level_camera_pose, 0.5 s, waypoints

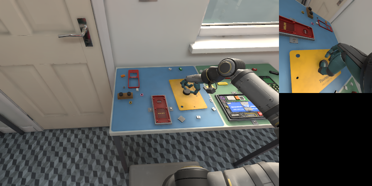R 233 480 443, 1 100 0, -70 1 72, 11, tips 14 23 90, 15 56 92, 5 36 62. Base. Head -3 48. Camera 1326, 0 74 67, 100 0 0
R558620361501600500430501572011t500500500i500500500m500500500 B500500500 E500500

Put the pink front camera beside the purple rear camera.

R508621365500600500401500511011m500500499 E499500
